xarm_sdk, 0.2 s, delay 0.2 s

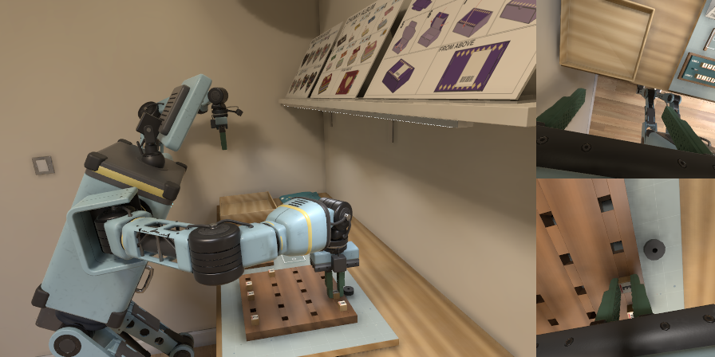R 578 -352 57, -1 0 -100, 100 -2 -1, 16. L 358 394 352, 0 0 -100, 0 -100 0, 110. Base. Camera 326 -1093 554, 14 96 -24, 98 -16 -8
right.set_servo_cartesian([578.1, -352.3, 56.9, -179.6, 0.2, 89.0])
right.set_gripper_position(121)
left.set_servo_cartesian([357.9, 394.0, 351.8, 180.0, 0.0, 0.0])
left.set_gripper_position(850)
base.move(0.0, 0.0, 0.0)

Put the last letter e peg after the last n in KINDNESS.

right.set_servo_cartesian([578.2, -350.3, 93.4, -179.7, 0.2, 89.0])
right.set_gripper_position(0)
base.move(0.0, -0.1, 0.0)
